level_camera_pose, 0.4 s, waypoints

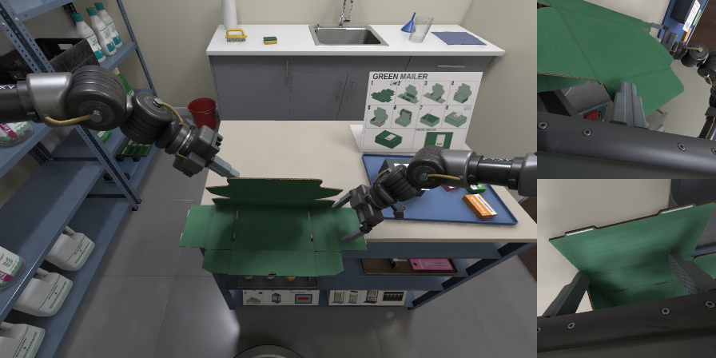R 229 623 386, -51 86 0, 0 0 -100, 110. L -82 397 369, 71 70 -4, 70 -71 0, 0. Base. Head 0 48. Camera 1521, 0 74 67, 100 0 0
R557656347449586500500500400110 L479599342571570496570429500000 B500500500 E500500

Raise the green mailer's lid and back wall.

R557657346450587500500500400110 L478597379572568513568427500000
